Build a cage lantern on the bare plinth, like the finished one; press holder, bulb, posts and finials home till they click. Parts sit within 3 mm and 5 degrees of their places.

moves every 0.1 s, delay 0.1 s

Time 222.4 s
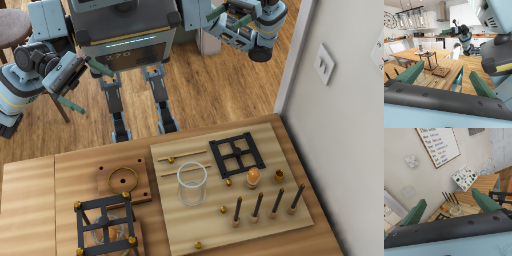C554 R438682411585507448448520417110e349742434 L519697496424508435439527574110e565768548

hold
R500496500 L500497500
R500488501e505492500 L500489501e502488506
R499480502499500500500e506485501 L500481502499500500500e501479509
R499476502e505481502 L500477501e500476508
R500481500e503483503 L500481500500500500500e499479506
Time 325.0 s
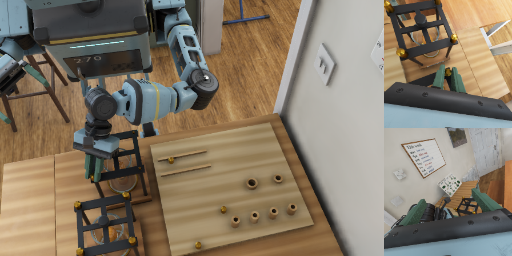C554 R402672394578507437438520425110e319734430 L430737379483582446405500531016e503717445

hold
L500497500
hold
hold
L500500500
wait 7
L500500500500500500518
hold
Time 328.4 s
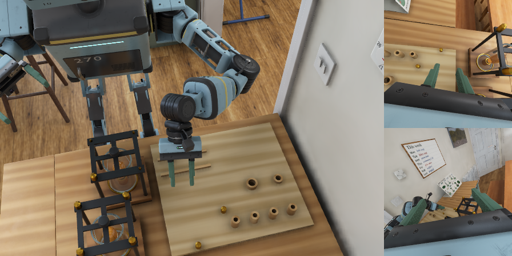C554 R402671394578507437438520425110e319734430 L495741377506581441401500489040e536721465

L546527498500491500500
L545528498499490500500
L543530498499490500500
L535534498499493500500e508509513
L524537499500496500500
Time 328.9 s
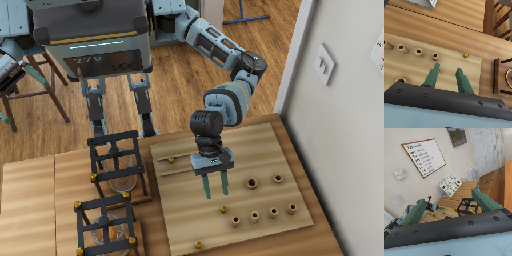C554 R402671394578507437438520425110e319734430 L519756376516580443404500472040e543727475

L513532499
L504523499
L500512500
hold
hold
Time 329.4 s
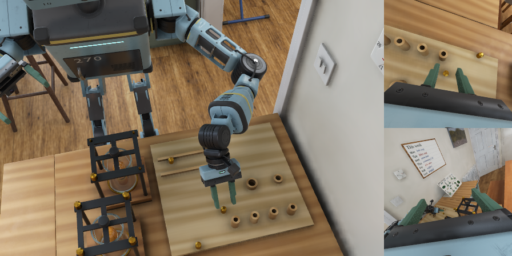C554 R402671394578507437438520425110e319734430 L524768376518580443404500470040e544731478

L500500500
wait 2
L500512500
L500523499500500500490
L500527499
L500521499
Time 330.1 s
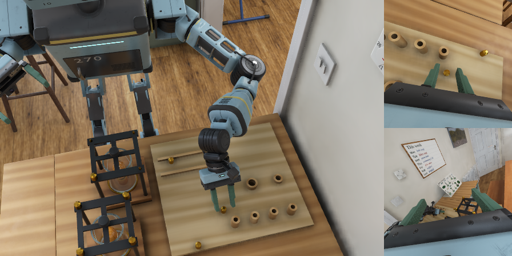C554 R402672394578507437438520425110e319734430 L524775376518580443404500471032e543733478

L500512500
hold
hold
L500500500500500500470
hold
hold
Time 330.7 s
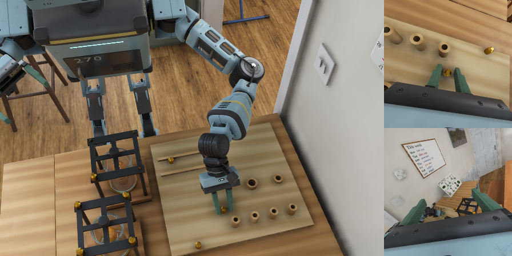C554 R402671394578507437438520425110e319734430 L524779376518580443404500471028e543736478

hold
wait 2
L500494500
L500487501
L498479501
L493474502500501500500
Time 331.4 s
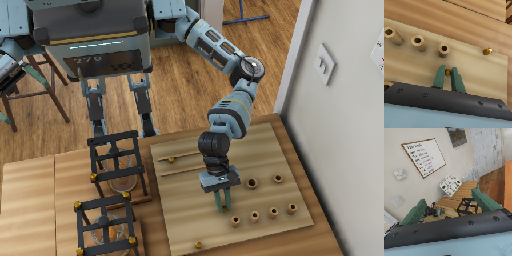C554 R402672394578507437438520425110e319734430 L524777376518580443404500470016e543735478

L482467505500504500500
L471462509500506500500e502484495
L465459510500507500500
L464460511501508500500
L462462511501508500500
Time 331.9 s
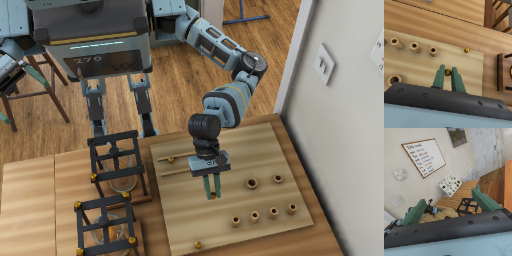C554 R402672394578507437438520425110e319734430 L513759379513580441403500478016e544728476

L460463512500508500500
L457466513500508500500
L455469513500509500500
L453473514500510500500
L452476514500510500500
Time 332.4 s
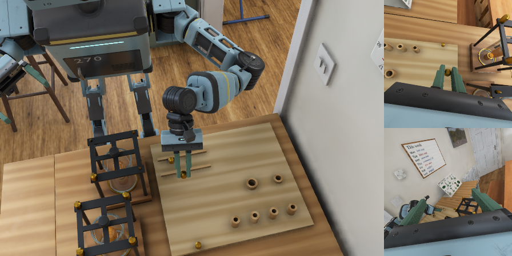C554 R402671394578507437438520425110e319734430 L491739385504580440400500493016e539722469

L453479514500509500500
L454482514500509500500
L463487511500507500500e486490487
L474492508500505500500
L487495504500503500500
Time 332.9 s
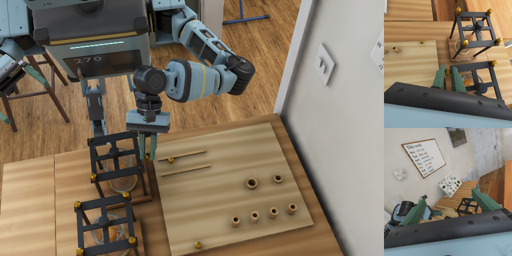C554 R402671394578507437438520425110e319734430 L466729392495580440400500509016e530716460

hold
hold
hold
hold
L498505491
L496510484501500500500
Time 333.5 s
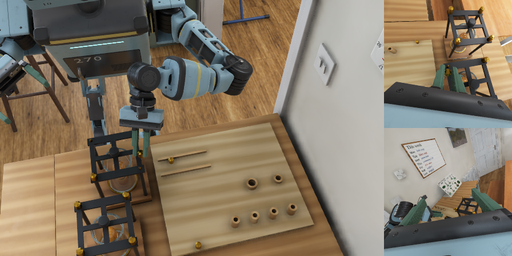C554 R402671394578507437438520425110e319734430 L463728393493580440401500512016e529715459

L496514485
L497515490
L499513496
L500509499
hold
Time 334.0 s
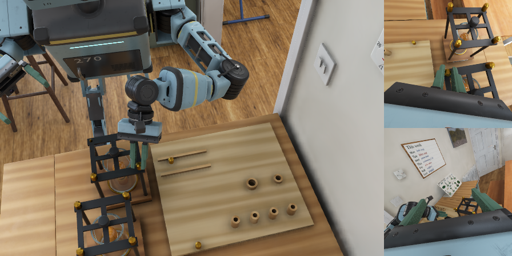C554 R402672394578507437438520425110e319734430 L462734387493581441401500512016e526718457

L500502500
hold
hold
L500505500501500500500
L501510500
L501513500502500500500
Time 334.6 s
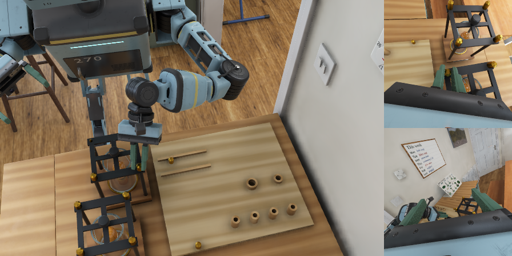C554 R402671394578507437438520425110e319734430 L462736387493581441401500512016e526719457

L501518500
L500518500504500499500
L501517500
hold
hold
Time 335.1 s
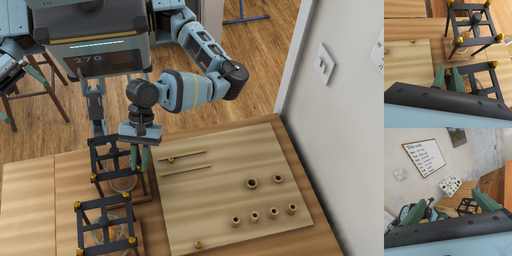C554 R402671395578507437438520425110e319734430 L462737387493581441401500512017e527720457

L500510500502500500500
L500506500
L500502500501500500500
L500499500500500500500
L500498500
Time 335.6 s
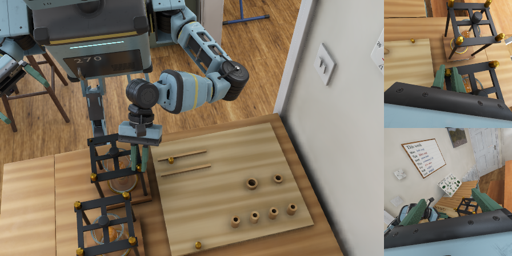C554 R402672394578507437438520425110e319734430 L462737387493581441401500512016e527720457

hold
hold
L500498500499500500518
hold
hold
hold
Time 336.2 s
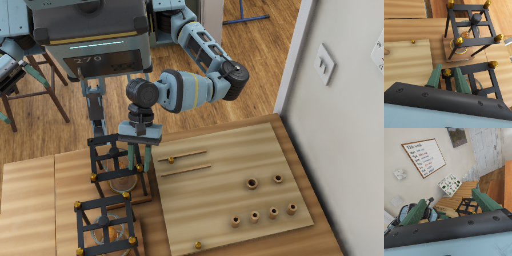C554 R402671394578507437438520425110e319734430 L462737387493580441401500512034e527720457

L500497500
L500490500
L503484498
L507482493500499500500
L515489485500498500500
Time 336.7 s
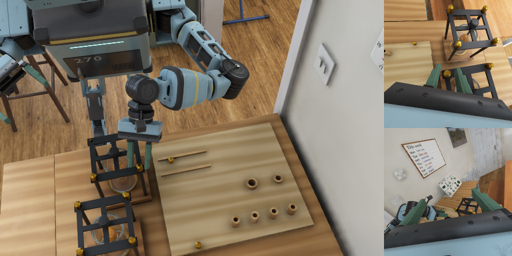C554 R402671394578507437438520425110e319734430 L462732386493580441401500512034e526718457

L526501475499495500500
L533513468499494500506
L535519467499493500500
L533523468499494500500
L531527470499494500500
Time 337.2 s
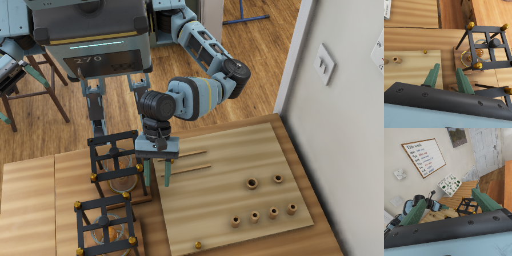C554 R402671394578507437438520425110e319734430 L478736372499580440400500502040e527718458

L529530472498495500500
L528532473498495500500
L527535474499495500500
L526536474499495500500
L525535475499495500500
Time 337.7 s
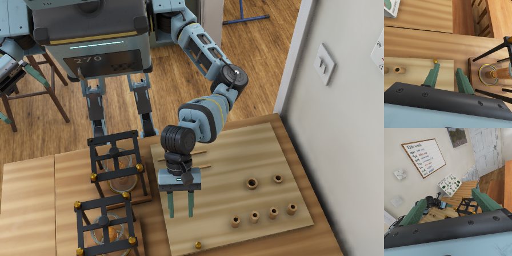C554 R402671394578507437438520425110e319734430 L493753358504579439400500493040e526725458

L523535477499495500500
L519530481498496500500
L514522486
L509513492499499500500
hold
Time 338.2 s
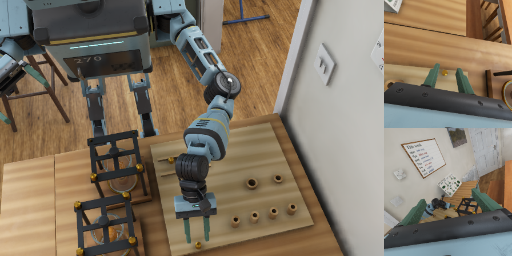C554 R402671394578507437438520425110e319734430 L504768348508578438401500486040e521730456

L500501499
hold
hold
hold
L499511500501499499500
L499523500501499499490
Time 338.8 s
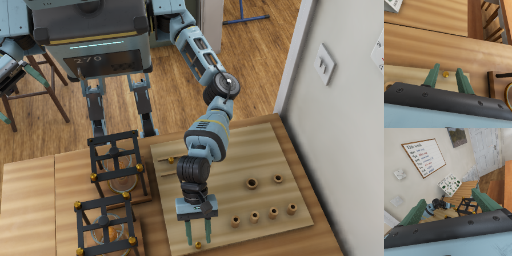C554 R402671394578507437438520425110e319734430 L504769347509578438401500486040e520731456

L498526500
L500520500
L500511500
hold
hold
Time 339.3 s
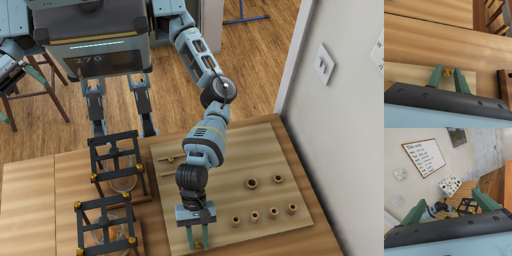C554 R402671394578507437438520425110e319734430 L504779347510578438401501485030e518735456

L500500500501500500470
hold
L499500500500500500500
hold
L500500500
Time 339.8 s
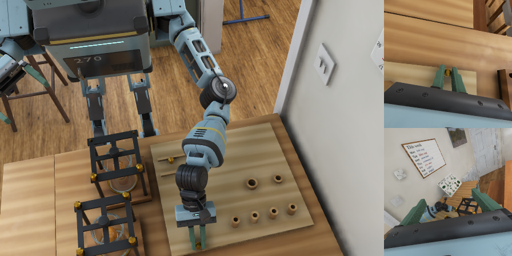C554 R402671394578507437438520425110e319734430 L504779347510579439401501485017e518735455

hold
hold
L500494500
L500487501
L499480503
L497476508
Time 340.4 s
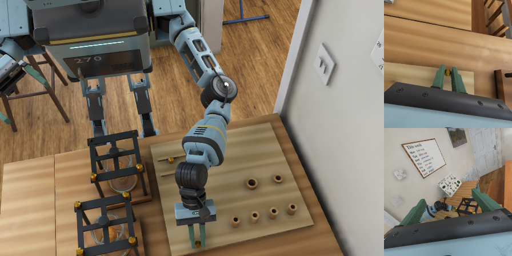C554 R402671394578507437438520425110e319734430 L504776348510578439401501485017e519734456

L492470519500503500500
L488467530500506500500e528489515
L486467536500507500500
L484467539501507500500
L483466539501507501500
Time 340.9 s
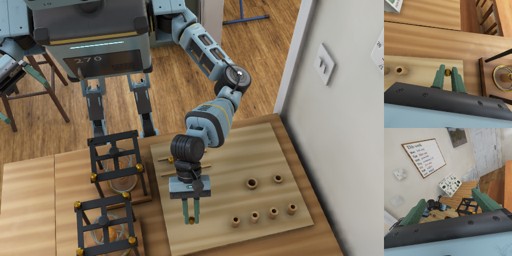C554 R402671394578507438438520424110e319734430 L498759361505578438400501493017e529729461

L483466539501506501500
L482467539500507500500
L479468539500507500500
L474470538501508500500
L469473537501508500500
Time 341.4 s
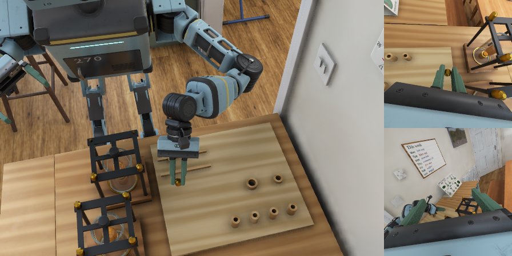C554 R402671394578507438438520425110e319734430 L488741381497578437400501505017e539724469

L464477535500509500500
L460481533500509500500e495489493
L457485531501509500500
L455487528501509500500
L452490526501509501500
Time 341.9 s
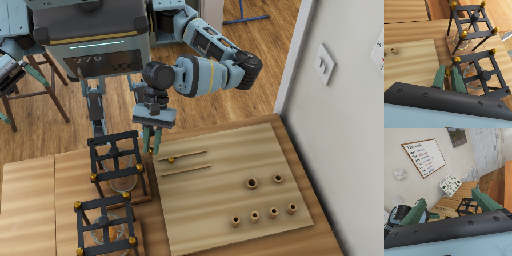C554 R402671394578507437438520425110e319734430 L467730399488578439402501521017e537718466

L451493524500509501500
L449496522500509500500
L449497520500509500500
L449499518500509500500
L453501516500508500500
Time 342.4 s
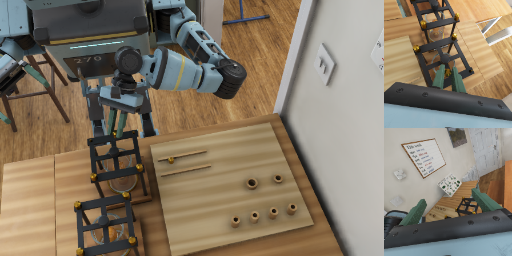C554 R402671394578507437438520425110e319734430 L440727410477578442407500536017e524716455

L463501512500506500500
L474501508500504501500
L486501504
hold
hold
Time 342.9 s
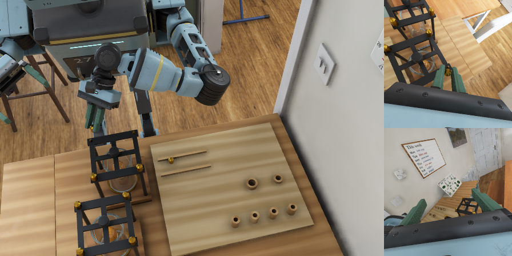C554 R402671394578507437438520425110e319734430 L425728415472578444410500544017e511715448

hold
hold
L495504493
L491509487500500499500e493500497
L492513488
L495513493
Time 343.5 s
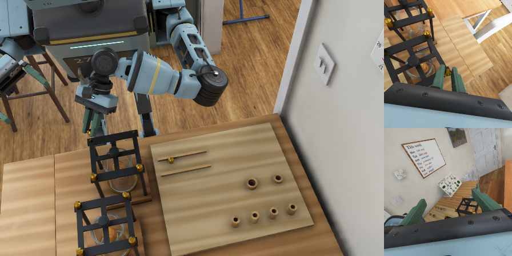C554 R402672394578507437438520425110e319734430 L423730411473578444410500544017e510715447

L498512498
L500509500
L500505500
hold
hold
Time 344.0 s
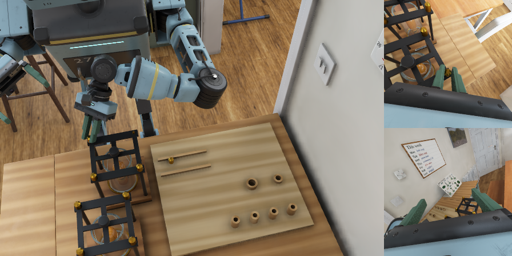C554 R402671394578507437438520425110e319734430 L422735410473578444410501544017e509718448

L500500500
L500501500
L500505500501500500500
L500510500502500499500
L501513500
L501517501503500498500
L501518501
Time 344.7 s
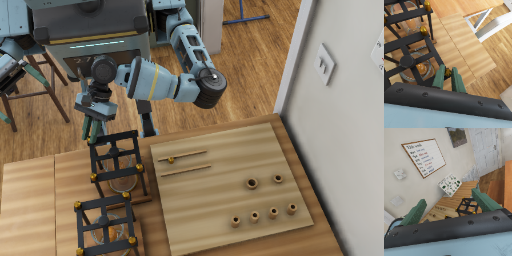C554 R402671395578507437438520425110e319734430 L422736410473578443410500544017e509719448

L501516500
hold
hold
L501509500502500499500
L500506500
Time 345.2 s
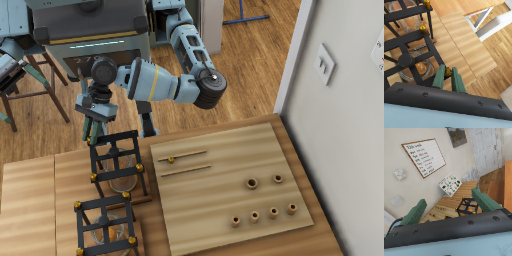C554 R402671395578507437438520425110e319734430 L422737410473578444410500544017e509720448

L500502500501500499500
L500498500499500500500
hold
hold
hold
L500497500499500500517
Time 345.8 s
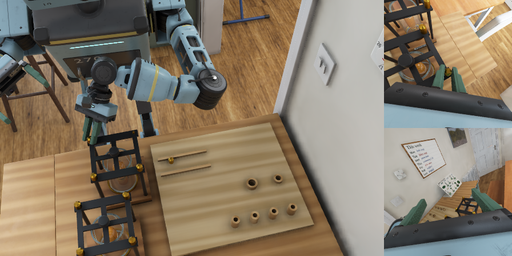C554 R402671394578507437438520425110e319734430 L422737410473578444410500544017e509720448

hold
hold
L500501501
L500497500
L500490500
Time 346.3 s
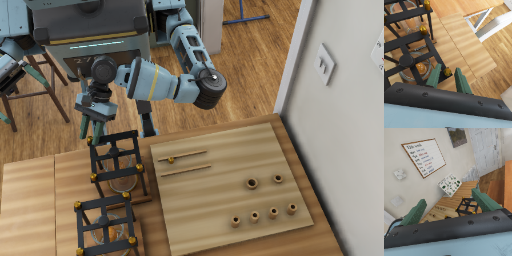C554 R402671394578507437438520425110e319734430 L422736411473578443410501544034e509719448

L503482501
L508478502501499500500
L520478502502495500500
L535480503504489500500
L548484505505484499497e527483512
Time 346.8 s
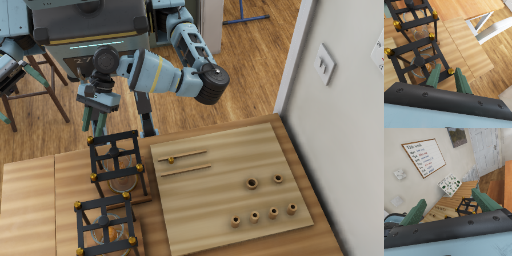C554 R402671394578507437438520425110e319734430 L428726411476579444408500539034e511714448

L555487507505482499500e534476518
L557494508506481499500e539473524
L558502508506481499500e538481527
L557512508506481499500e535496527
L554522507506482499500e532509526
